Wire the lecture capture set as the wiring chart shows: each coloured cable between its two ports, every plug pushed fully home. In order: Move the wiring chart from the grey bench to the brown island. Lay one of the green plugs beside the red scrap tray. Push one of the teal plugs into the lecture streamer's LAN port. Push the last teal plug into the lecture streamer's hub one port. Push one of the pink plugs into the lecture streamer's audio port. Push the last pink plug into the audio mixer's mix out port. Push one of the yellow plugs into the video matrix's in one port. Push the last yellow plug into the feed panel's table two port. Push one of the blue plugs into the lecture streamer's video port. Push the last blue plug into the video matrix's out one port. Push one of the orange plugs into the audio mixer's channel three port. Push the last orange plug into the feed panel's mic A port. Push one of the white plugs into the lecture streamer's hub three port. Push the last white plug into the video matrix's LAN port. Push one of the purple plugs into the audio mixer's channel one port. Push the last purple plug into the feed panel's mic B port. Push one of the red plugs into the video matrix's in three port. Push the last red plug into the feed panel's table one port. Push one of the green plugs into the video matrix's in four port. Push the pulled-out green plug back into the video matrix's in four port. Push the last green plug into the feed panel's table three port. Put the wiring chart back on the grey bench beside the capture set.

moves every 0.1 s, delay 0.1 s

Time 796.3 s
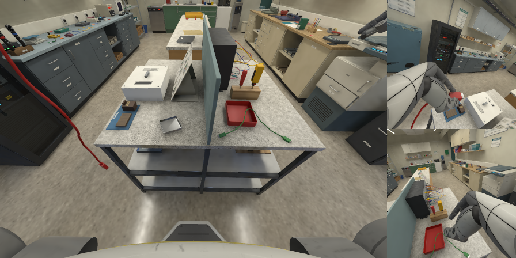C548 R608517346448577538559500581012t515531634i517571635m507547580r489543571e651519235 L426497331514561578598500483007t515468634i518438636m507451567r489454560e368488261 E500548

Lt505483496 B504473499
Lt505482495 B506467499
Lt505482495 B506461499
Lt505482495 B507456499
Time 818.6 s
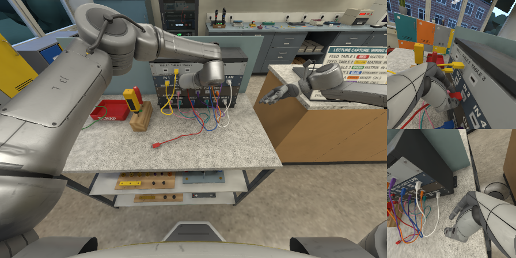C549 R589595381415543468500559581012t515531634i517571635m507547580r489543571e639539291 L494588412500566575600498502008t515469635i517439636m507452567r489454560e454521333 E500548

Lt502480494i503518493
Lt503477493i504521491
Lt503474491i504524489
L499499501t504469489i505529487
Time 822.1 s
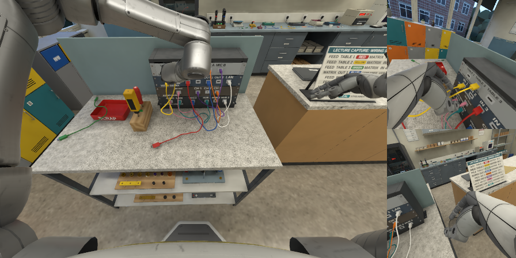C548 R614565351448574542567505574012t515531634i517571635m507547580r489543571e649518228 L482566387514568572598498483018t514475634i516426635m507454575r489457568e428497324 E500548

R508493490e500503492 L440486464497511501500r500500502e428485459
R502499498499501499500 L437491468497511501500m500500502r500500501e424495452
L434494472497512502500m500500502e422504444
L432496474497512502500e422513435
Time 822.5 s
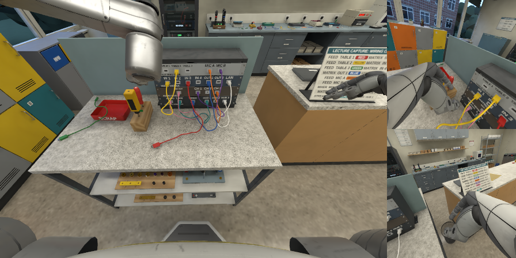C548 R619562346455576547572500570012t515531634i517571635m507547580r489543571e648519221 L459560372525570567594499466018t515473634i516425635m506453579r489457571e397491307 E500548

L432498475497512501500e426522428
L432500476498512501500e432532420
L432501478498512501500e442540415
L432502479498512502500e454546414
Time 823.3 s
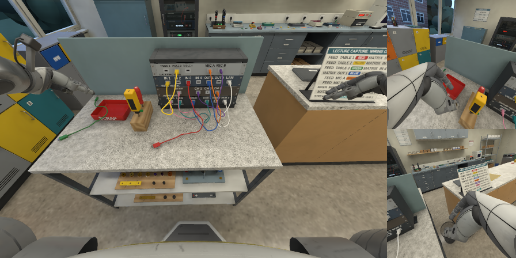C548 R619562346455576546572500570012t515531634i517571635m507547580r489543571e649519222 L405561355543575550576499436017t515473634i516425635m507454580r489457571e351518243 E500548

L452502487500506501500e499524462
L467501491500504501500
L484501495
hold
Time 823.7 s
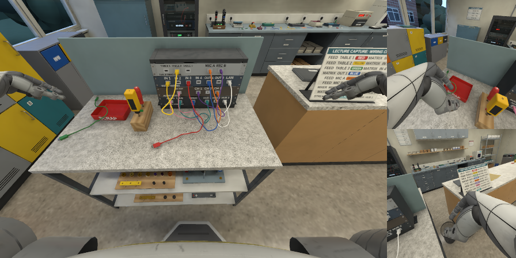C548 R619562346455577546572500570012t515531634i517571635m507547580r489543571e649519222 L385562350546576545570500428017t515473634i516425635m507454580r489457571e350529227 E500548

hold
hold
hold
hold
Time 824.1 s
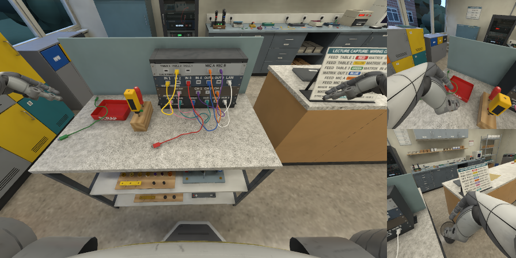C548 R619562346455577546572500570012t515531634i517571635m507547580r489543571e649519222 L384562349546577544570500428017t515473634i516425635m507454580r489457571e350529226 E500548

L501499499
hold
hold
hold
B501504500
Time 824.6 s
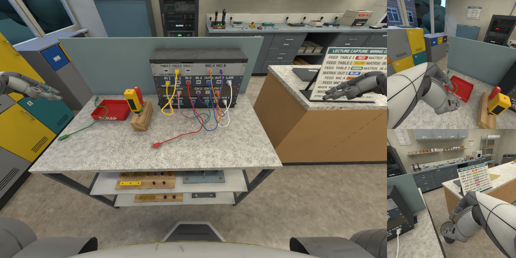C548 R619562346455577546572500570012t515531634i517571635m507547580r489543571e649519222 L384562349546577544570500428017t515473634i516425635m507454580r489457571e350529226 E500548

B503515501
R499499499 B505530502
B508544504
B509553505
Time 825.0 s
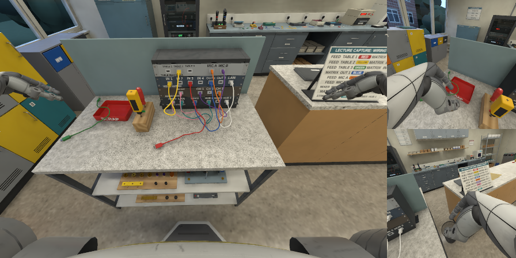C548 R619563347455576546572500570012t515531634i517571635m507547580r489543571e646519222 L383561349546577545570500428017t515473634i516425635m507454580r489457571e347529227 E500548

B510557505
B509553504
B508544503
L506497498 B506531502
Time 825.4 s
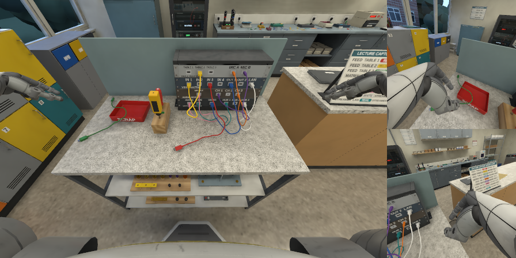C548 R620561346456577546572499570012t515531634i517571635m507547580r489543571e649519222 L384563349547577544569499428017t515473634i516425635m507454580r489457571e350529226 E500548

B503515501
hold
hold
hold
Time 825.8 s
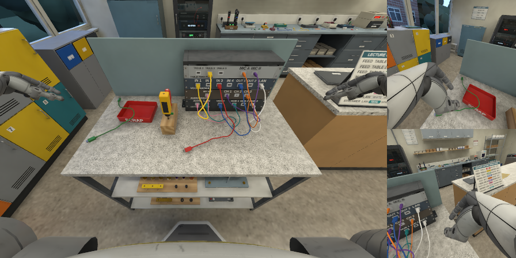C548 R620562346456577546572499569012t515531634i517571635m507547580r489543571e650519221 L385562349547577544569499428017t515473634i516425635m507454580r489457571e351529226 E500548

hold
hold
hold
hold
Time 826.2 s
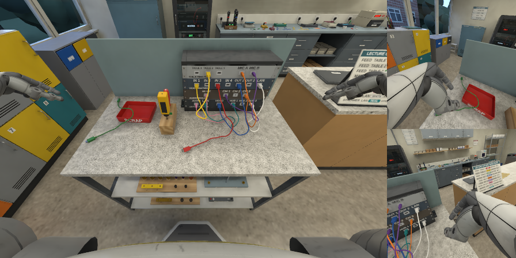C548 R619562346455577546572500570012t515531634i517571635m507547580r489543571e649519222 L384562349546577544570500428017t515473634i516425635m507454580r489457571e350529226 E500548

hold
hold
hold
R484497499500499500500t499496500i499504500 L512493505500502499500
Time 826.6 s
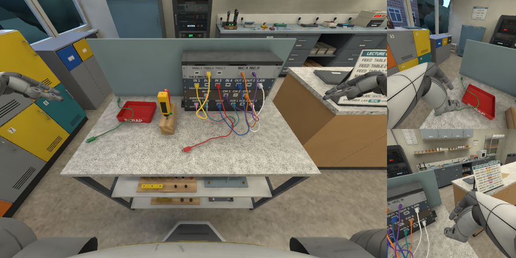C548 R619562346455577546572500570012t515531634i517571635m507547580r489543571e649519222 L384562349546577544570500428017t515473634i516425635m507454580r489457571e350529226 E500548

R466497499500497500500t499495500i500505500 L526488512499505496500
R451507500500491500500 L541498521495512490500
R444520501500486500500 L550513526491520483500
R440530501500483500500t500499500 L555522529488524480500
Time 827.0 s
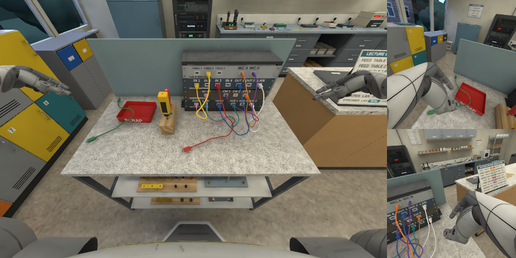C548 R604564347452577543566499575019t515526634i517575635m507547580r489543571e650518230 L397561355558574534560490421017t515473634i516425635m507454580r489457571e350521240 E500548

R439533500500482500500 L553525531487524480500
R440534499500481500500 L553528531486522481500
R441534499500481500500 L553529530485521483500
R441535499500482501500 L551528527484519486500
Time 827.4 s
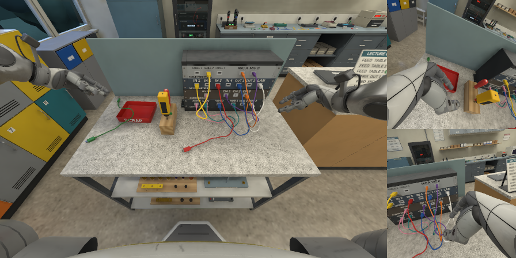C548 R579578347443577529544499590019t514526634i517575635m507547580r489543571e651519247 L421571366581558496524460412017t515473634i516425635m507454580r489457571e356516269 E500548

R441536499500482501500e491509562 L546525523485516489500
R441536499500482500500e487511565 L539520518490510493500
R441536499500482500500e483516566 L531515513495505496500
R441537498500482500500e478523566 L517508506
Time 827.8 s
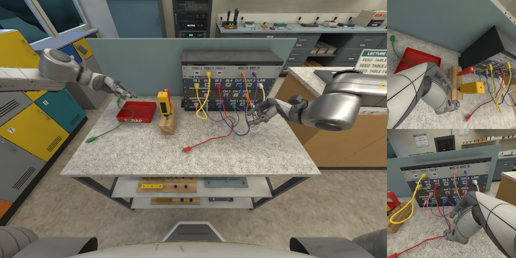C549 R557591346437577515523500597019t514526634i517575635m507547580r489543571e648522266 L438580373584544470501442418017t515473634i516425635m507454580r489457571e363520288 E500548

R442538498500482500500
R444538499500483500500 L500499498501500500500
R447537499500484500500
R455534499501486500500
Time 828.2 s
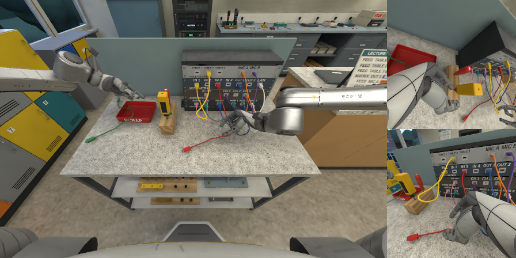C549 R533607346436577498497500600019t514526634i517576635m507547580r489543571e639532292 L442582375584543468499441419017t515473634i516425635m507454580r489457571e365521292 E500548

R464529498501489500500
R475523497501494500500
R483518497
R491510498500500500500
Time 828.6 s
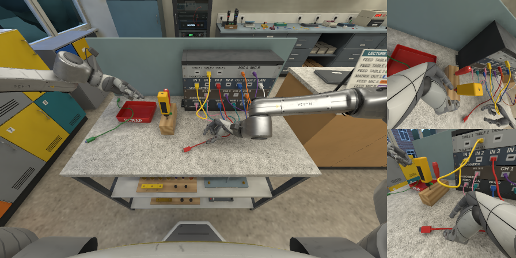C549 R517620345437577487480500598019t514526634i517576635m507547580r489543571e629544306 L442582375584543468499441419017t515473634i516425635m507454580r489457571e365521292 E500548

R497504499500500500500
hold
hold
hold
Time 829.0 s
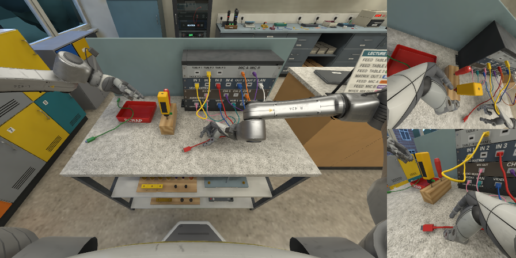C549 R514622345437577487480500598019t514526634i517576635m507547580r489543571e627547308 L442582375584543468499441419017t515473634i516425635m507454580r489457571e365521292 E500548

hold
hold
R502500500
Re498497502
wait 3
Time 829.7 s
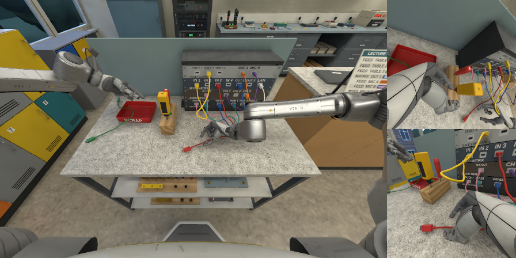C549 R514623345437577487480500598019t514526634i517576635m507547580r489543571e627547308 L442582375584543468499441419017t515473634i516425635m507454580r489457571e365521292 E500548

R491501494508497501500
R481502489515494502500
R476504486519493503500e503558491
R476504487520494504500e502569484
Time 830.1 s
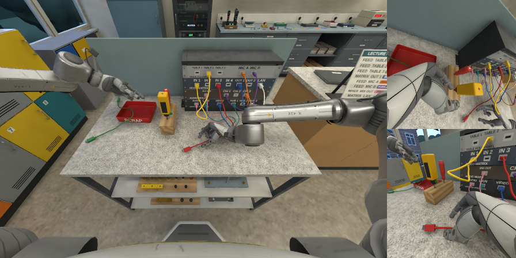C549 R511623343437577492476490597019t514526634i517576635m507547580r489543571e628554307 L442582375584543468499441419017t515473634i516425635m507454580r489457571e365521292 E500548

R479506488519495504500e501570479
R482507489517495504500e498571472
R486509492512497504500e496564471
R489510494508498503500e494551475
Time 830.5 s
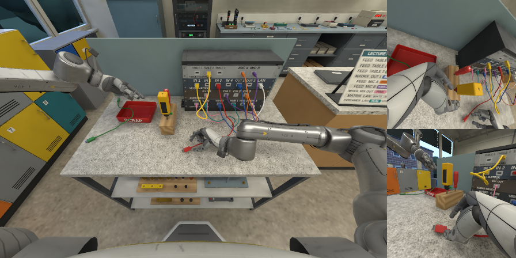C549 R501626339434575506468465588019t514526634i517576635m507547580r489543571e628581300 L442582375584543468499441419017t515473634i516425635m507454580r489457571e365522292 E500548

R491510496505499502500e493535483
R494510498e493523490
R496509499e494516494
R498508499e496511496
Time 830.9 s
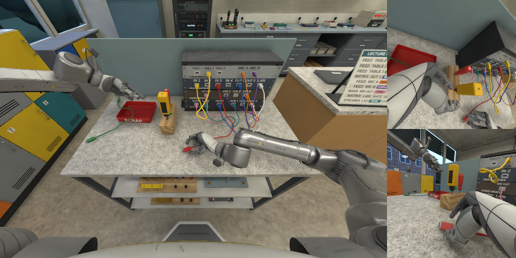C548 R497630338432573510467458585019t514526634i517576635m507547580r489543571e625596292 L442582375584543468499441419017t515473634i516425635m507454580r489457571e365522292 E500548

R499505499
Rt500499500i500499500
Rt500501501i499496500
Rt500501501e498506496
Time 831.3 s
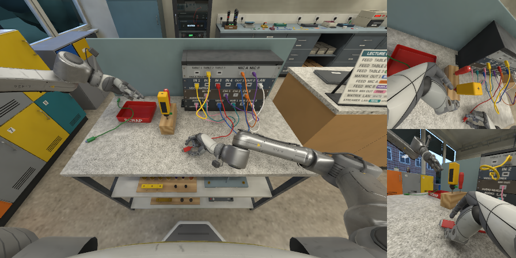C548 R497631339432572510468458585015t515530633i517575635m507547580r489543571e624599292 L442582375584543468499442419017t515473634i516425635m507454580r489457571e365522293 E500548

Rt500501501i500496500
Rt500501501i500495500
Rt500502501i500495500
Rt500502501i500495500
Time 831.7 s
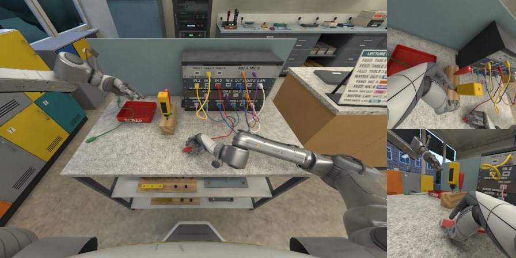C548 R497632339432573510468458585009t516533634i516571635m507547580r489543571e624600290 L442582375584543468499441419017t515473634i516425635m507454580r489457571e365522293 E500548

Rt500503500i500495500
Rt500500499i500498500
Rt500505498i501494498m500500499r500500499
Rt501509497i502490496m500500496r500500497
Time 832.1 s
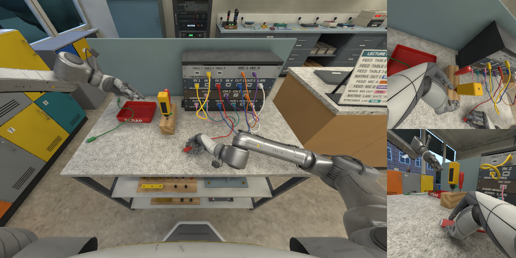C548 R497632339432572510468457585005t516535634i516567636m507547580r489543571e624601290 L442582375584543468499441419017t515473634i516425635m507454580r489457571e365522293 E500548

Rt501510497i502490496
Rt501511497i502490497m500500497r500500497
Rt500508498i501491498m500500497r500500497
Rt500507498m500500497r500500497e499505498
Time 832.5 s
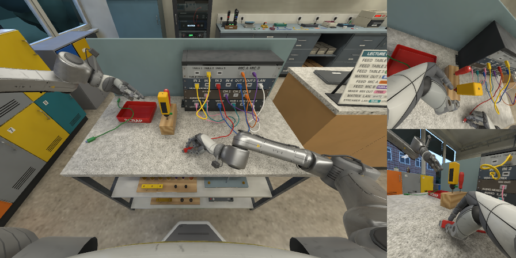C548 R497632339432572511468457585000t517540633i518564634m507547576r489543568e624601290 L442582375584543468499441419017t515473634i516425635m507454580r489457571e365522293 E500548

Rt500507498i501491497m500500497r500500497
Rt500507498m500500497r500501497e498507496
Rt500507498m500500497r500501497
Rt500508497m500500497r500501497e498506496
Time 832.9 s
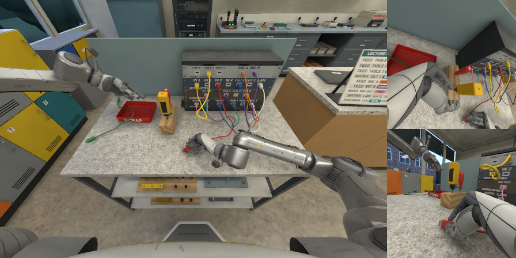C548 R497632339432572511468457585000t517540633i518563634m507548572r489544563e624603289 L442582375584543468499441419017t515473634i516425635m507454580r489457571e365522293 E500548

Rt500508497m500500497r500501498
Rt500508497m500501497
Rt500507498r500502499
Rt500507498
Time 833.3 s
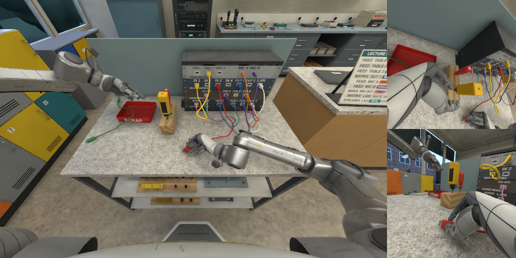C548 R497632339432572511468457585000t517540633i518563634m507548568r489545561e623604288 L442582375584543468499441419017t515473634i516425635m507454580r489457571e365522293 E500548

R501500499499500500500t500509497i501489496
R500494498495501498500t501511496i502488495e497498505
R498488496489502496500t501512496i502487495e494495511
R495485491481503494500t500511497i501490497e490487523
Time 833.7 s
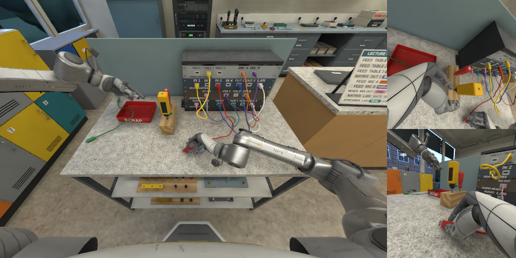C549 R497631338433574508468462587000t517539633i518562634m507549568r489547560e623604288 L442582375584543468499441419017t515473634i516425635m507454580r489457571e365522293 E500548

R494486487475503492500t501513496i501490497e486480533
R493491485472504491500t501515495
R493495485473504491500t501515494i502488496
R495500486476503492500t501515495
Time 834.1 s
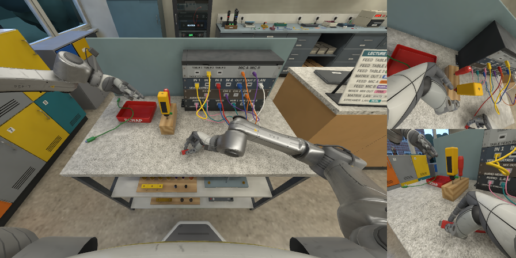C549 R494627332441579484471498596000t517539633i517561634m507549568r489547560e618598298 L442582375584543468499441419017t515473634i516425635m507454580r489457571e365521292 E500548

R496504488478502494500t501515495
R497506490483502495500t501515495
R498507493488502497500t501516494i502489496
R499508495493501498500t501513495i501491497
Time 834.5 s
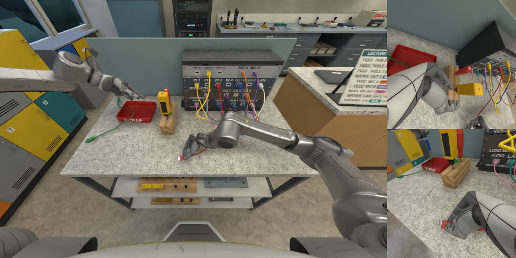C549 R492628327446576464476527593000t517539634i518561634m507549568r489547560e612595306 L442582375584543468499441419017t515473634i516425635m507454580r489457571e365521292 E500548

R500509496t501508498i501495499
Rt500503499i500498499
Rt500499500i500499500
Rt499497500i499502500m500500501
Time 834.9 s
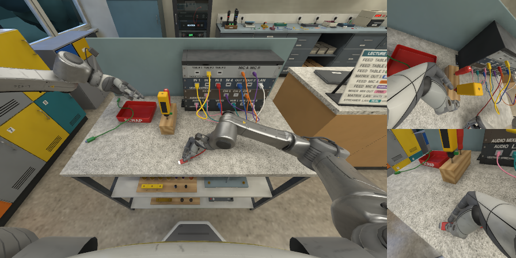C549 R492631326446575461477531592000t517541633i518560634m507549568r489547560e611597306 L442582375584543468499441419017t515473634i516425635m507454580r489457571e365521292 E500548

Rt499496501
Rt500497500i500503500
Rt499496500i500504500
Rt499492500i500509500m500500502r500498504
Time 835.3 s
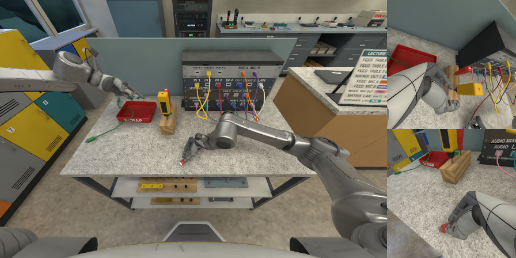C549 R492631326446575461477531592002t516537634i517563634m507549569r489547560e611596306 L442582375584543468499441419017t515473634i516425635m507454580r489457571e365521292 E500548

Rt498489501i499512501m500498507r500499505
Rt498490500i499510501m500500505r500499506
Rt499494500m500500503r500499506
Rm500499504r500499505
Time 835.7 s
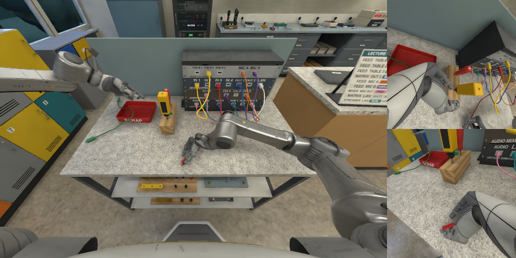C549 R492631326446575461477531592020t514525634i517576635m507548574r489545567e611596306 L442582375584543468499441419017t515473634i516425635m507454580r489457571e365521292 E500548

Ri500501500m500498505r500499504
R501498499r500499502
Rm500500502
R501498499m500501501
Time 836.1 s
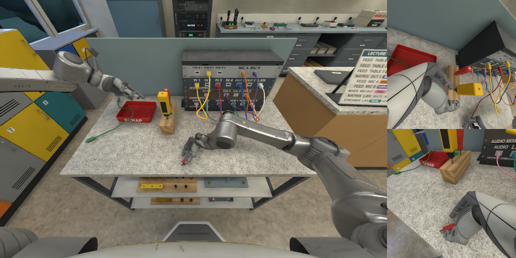C549 R492631326446575461477531592021t514524634i517577635m507546579r489544571e611596306 L442582375584543468499441419017t515473634i516425635m507454580r489457571e365521292 E500548

R501498499
hold
R501498499
R503492500
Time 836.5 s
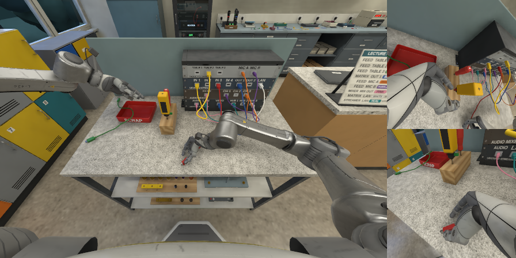C549 R492631326446575461477531592021t514524634i517577635m507547580r489543571e611596306 L442582375584543468499441419017t515473634i516425635m507454580r489457571e365521292 E500548

R507485501501500500500
R514483502504500501500
R520486502508500503500
R524489503510500505500
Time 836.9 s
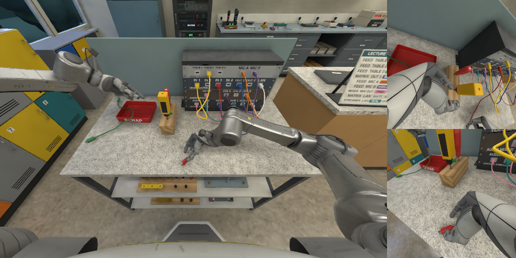C549 R496625327446576464476527593021t514524634i517577635m507547580r489543571e614593306 L442582375585543468499441419017t515473634i516425635m507454580r489457571e365521292 E500548

R525492503511500505500
R523495503511500505500
R521497503511500504500
R520499503510500504500
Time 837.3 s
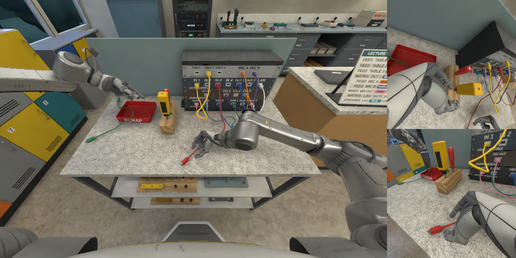C549 R506622330440577478475509596021t514524634i517577635m507547580r489543571e627590295 L442582375584543468499441419017t515473634i516425635m507454580r489457571e365521292 E500548

R518499502509500504500
R511499500
hold
hold
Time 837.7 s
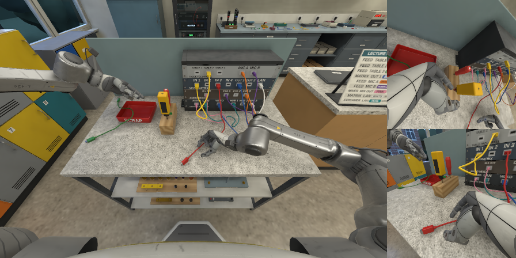C548 R511622331438577484475500597021t514524634i517577635m507547580r489543571e632589289 L442582375584543468499441419017t515473634i516425635m507454580r489457571e365522293 E500548

hold
hold
R492500496
R483501493
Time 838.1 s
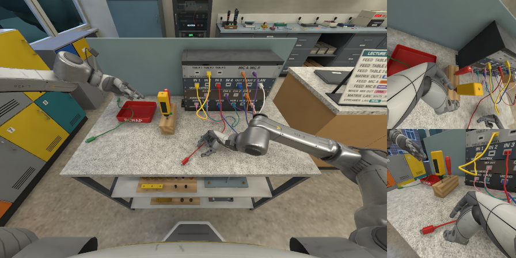C549 R511622331438577484475500597021t514524634i517577635m507547580r489543571e632589289 L442582375584543468499441419017t515473634i516425635m507454580r489457571e365521292 E500548

R478502491501500499500
R478503491
R480505491501501498500
R482506492501501498500
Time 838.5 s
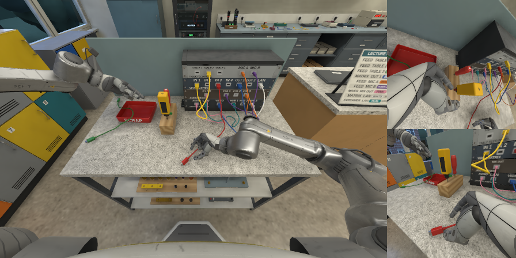C549 R501624327439578485475500597021t514524634i517577635m507547580r489543571e623597294 L442582375584543468499441419017t515473634i516425635m507454580r489457571e365521292 E500548

R485507493
R488508495500500499500
R492509497
R494508500
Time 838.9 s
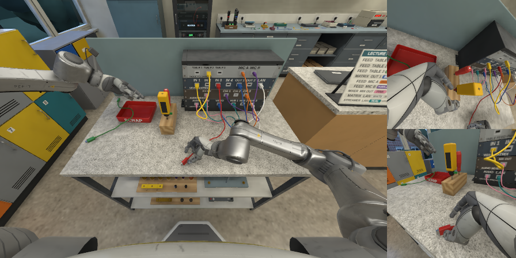C549 R496627326440579485476500597021t514524634i517577635m507547580r489543571e618601296 L442582375584543468499441419017t515473634i516425635m507454580r489457571e365521292 E500548

R494506502
R494502504
R494500505
R495499505
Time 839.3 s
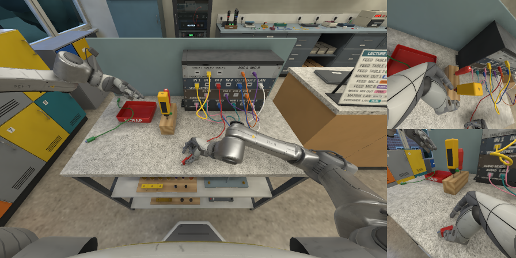C549 R493630327440579485476500597021t514524634i517577635m507547580r489543571e615603297 L442582375584543468499441419017t515473634i516425635m507454580r489457571e365521292 E500548

R495499505
R495499505
R495500504
R495500504
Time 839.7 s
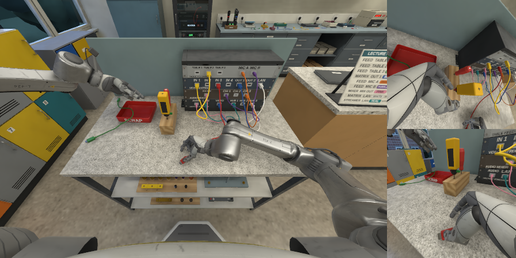C549 R490630330440579485476500597021t514524634i517577635m507547580r489543571e612604299 L442582375584543468499441419017t515473634i516425635m507454580r489457571e365521292 E500548

R496501503
R497502503
R498502502
R499503502
